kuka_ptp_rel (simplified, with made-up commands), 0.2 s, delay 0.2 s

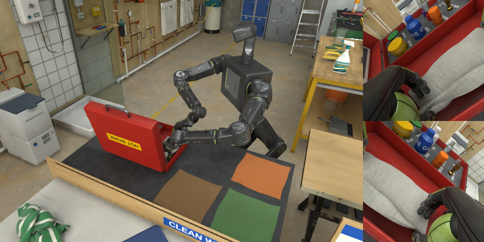R joints 80 -1 -105 94 51 -100 137, 435 48 33, 3 5 -100, 79 -61 -1, 30, tips 15 24 124, 24 69 125, 7 70 126, -10 41 65, -22 39 59. L joints 76 44 -93 77 101 -42 -24, 567 185 35, -7 -4 -100, -65 76 1, 30, tips 15 -24 124, 24 -69 126, 7 -70 126, -10 -41 65, -22 -39 59. Torso joints 408. Base. Camera 819 1230 996, -26 -79 -56, -95 31 1

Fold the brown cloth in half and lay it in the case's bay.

R: PTP_REL {A1 0.25, A2 0.06, A3 0.23, A4 0.14, A5 0.22, A6 -0.18, A7 -0.12}
R: GRIP(29.9)
L: PTP_REL {A1 0.85, A2 0.03, A3 -1.01, A4 0.23, A5 0.57, A6 0.30, A7 0.16}
L: GRIP(30.4)
SET_torso({t1 1.8})
